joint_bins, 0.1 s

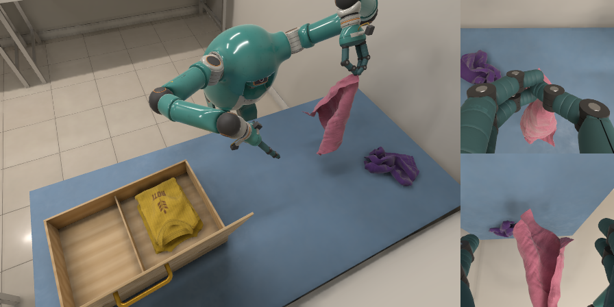R joints 108 89 -61 91 -41 80 34, 518 -226 273, 2 70 -72, -100 5 1, 126, tips 0 -73 145, 12 72 147, -12 72 147. L joints 155 63 -73 95 -87 95 -32, 529 97 476, 69 -8 -72, -14 -99 -2, 0, tips 0 1 141, 12 -2 143, -12 -6 145. Torso joints 385. Base. Camera 946 -669 1030, -48 32 -82, 49 87 5

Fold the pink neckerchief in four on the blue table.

125 129 129 127 132 127 124 255 128 128 128 128 128 128 128 129 128 131 122 127 122 123 129 130 0 128 128 128 128 128 128 128 128 128 128 128 128 128
